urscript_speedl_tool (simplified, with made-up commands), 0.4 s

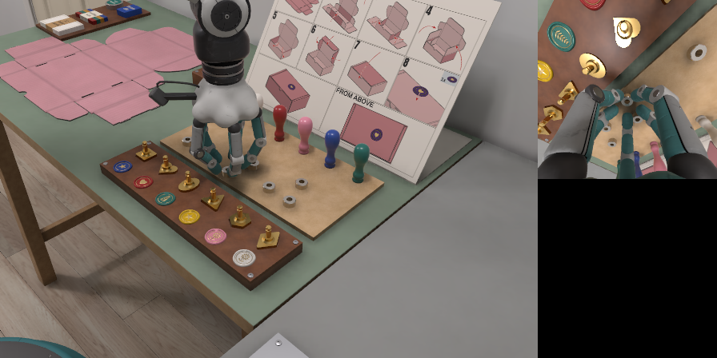R -62 492 692, 1 100 0, 79 0 61, 29, tips 0 -22 147, 21 -7 146, 13 18 147, -13 18 147, -21 -7 146. Camera 527, 1 61 79, 100 -1 0

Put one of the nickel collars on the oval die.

speedl(in_tool([0.002, -0.001, 0.023, 0.00, 0.00, 0.00]), a=5)
rq_move(230)
set_thumb([0.000, 0.020, 0.001])
set_index([-0.015, 0.005, 0.000])
set_middle([-0.010, -0.014, 0.001])
set_ring([0.011, -0.014, 0.000])
set_little([0.013, 0.003, 0.000])
